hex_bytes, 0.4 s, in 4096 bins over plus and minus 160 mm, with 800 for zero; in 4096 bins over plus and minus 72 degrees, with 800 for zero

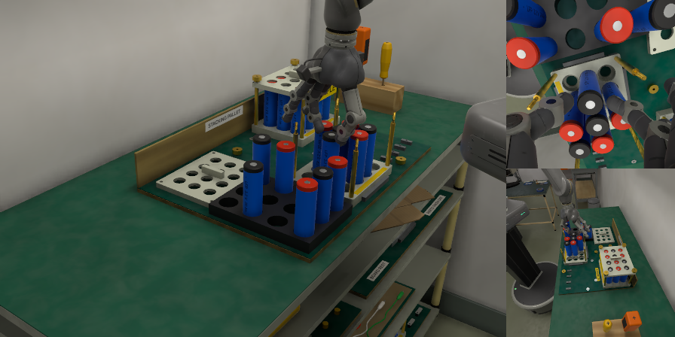R 165 465 1097, -2 100 3, -59 -4 80, 42, tips 0 -34 175, 30 100 174, 0 31 178, -30 105 172. Base. Camera 623, 1 45 89, 100 -2 0

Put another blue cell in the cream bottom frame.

B747E36847FD80B5C0B618007F780E80090F74C8008008008008A2784800800800
